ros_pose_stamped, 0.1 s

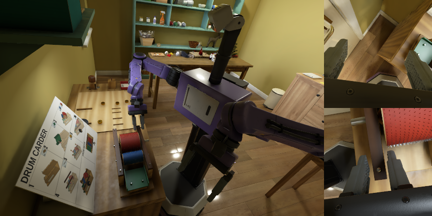R 387 -159 103, 19 47 -86, 93 -36 0, 31. L 489 270 295, 50 1 -87, 3 -100 0, 94. Base. Camera 754 355 698, -58 -57 -58, -76 64 13
right_pose: {position: {x: 0.3865, y: -0.1590, z: 0.1030}, orientation: {x: -0.796, y: -0.545, z: -0.219, w: 0.148}}
right_gripper: {position: 0.0313}
left_pose: {position: {x: 0.4894, y: 0.2698, z: 0.2950}, orientation: {x: -0.966, y: -0.015, z: -0.258, w: 0.003}}
left_gripper: {position: 0.0940}
base: {forward: 0.0000, left: 0.0000, turn_left: 0.000}

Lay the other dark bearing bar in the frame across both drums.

right_pose: {position: {x: 0.3860, y: -0.1598, z: 0.1044}, orientation: {x: -0.796, y: -0.544, z: -0.219, w: 0.148}}
right_gripper: {position: 0.0312}
left_pose: {position: {x: 0.4895, y: 0.2696, z: 0.2950}, orientation: {x: -0.966, y: -0.015, z: -0.258, w: 0.002}}
